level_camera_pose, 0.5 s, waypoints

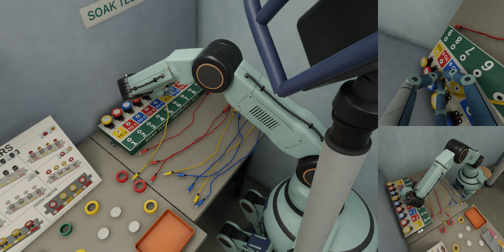R -105 681 815, 42 55 72, -28 84 -47, 4, tips 0 -7 145, 10 6 146, -10 6 146. Base. Camera 781, -2 76 65, 100 3 0
R474670454542555572472584453004t500500500i500500500m500500500 B500500500

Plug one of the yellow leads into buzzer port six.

R473669456531579553458562433031t500524482i466483470m534483471
